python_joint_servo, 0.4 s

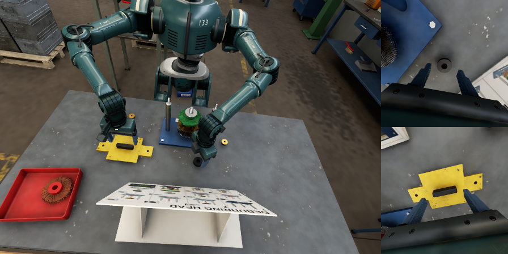R joints 91 34 -103 77 -86 78 -137, 546 -201 73, -1 0 -100, 0 -100 0, 89. L joints 93 17 -112 65 -78 71 -15, 568 115 49, 0 -1 -100, 86 51 0, 63. Torso joints 427. Base. Camera 949 25 713, -63 5 -78, -7 99 12
right.servo_j([1.582, 0.595, -1.789, 1.348, -1.509, 1.369, -2.398])
right.gripper.move(0.089)
left.servo_j([1.615, 0.305, -1.961, 1.132, -1.363, 1.244, -0.253])
left.gripper.move(0.063)
torso.move(0.427)
base.move(0.000, 0.000, 0.000)

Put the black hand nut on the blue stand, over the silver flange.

right.servo_j([1.582, 0.595, -1.789, 1.349, -1.508, 1.369, -2.397])
left.servo_j([1.560, 0.285, -1.972, 1.090, -1.384, 1.204, -0.265])
